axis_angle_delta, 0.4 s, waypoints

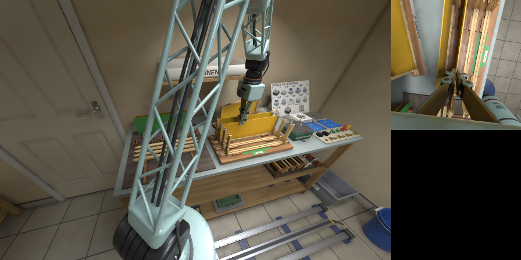R -505 -452 183, 0 0 -100, 2 100 0, 2. Base. Head -106 37. Camera -44 126 629, -22 -77 -60, -96 27 0

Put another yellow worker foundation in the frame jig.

gripper: 1.5
base: 0.0 0.0 0.0
